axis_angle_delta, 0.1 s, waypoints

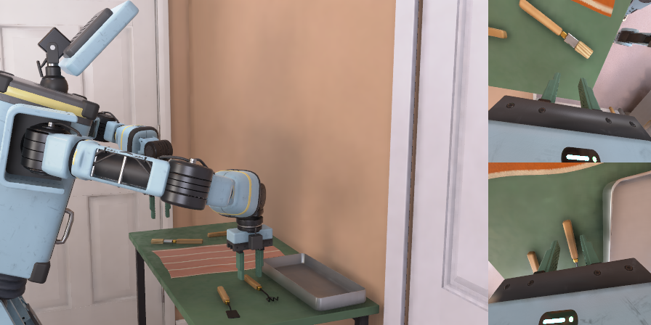R 529 -236 30, 0 0 -100, 100 9 0, 40. L 398 249 83, 0 0 -100, -100 0 0, 36. Base. Camera 1 -1653 579, 34 93 -17, 94 -34 0

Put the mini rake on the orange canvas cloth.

right position: 0.0 0.3 -1.4; rotation: -0.35 -0.92 -0.17 0.1
left position: 0.0 0.0 0.0
base: -0.1 0.0 0.0
